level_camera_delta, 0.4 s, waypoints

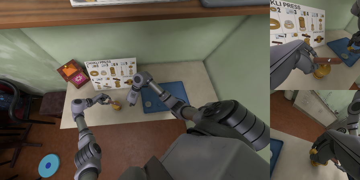R -13 736 192, -13 99 3, -32 -1 -95, 18, tips 15 30 124, 22 63 126, 5 62 125, -12 43 56, -28 40 51. L -209 764 197, 69 70 -21, -15 -14 -98, 5, tips 13 -33 123, 22 -62 125, 5 -45 63, -12 -43 56, -28 -40 51. Base. Camera 913, 0 93 36, 100 0 0

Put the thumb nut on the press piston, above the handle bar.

R400480490497501493485t503523492i499486495m500490495r500499500l500500500 L499499500500500500495t508467484i497533483m500500500r500500500l500501501 B500500500
